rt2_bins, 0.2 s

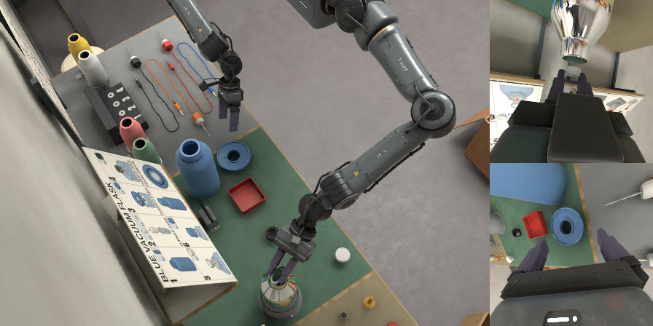R 388 48 127, 38 38 -84, -8 -90 -44, 94. L 565 624 278, 76 27 -59, -34 94 0, 27. Camera 747 974 1627, -19 -44 -88, -84 53 -9

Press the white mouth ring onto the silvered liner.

0 128 128 128 128 128 128 0 128 128 127 128 128 128 191
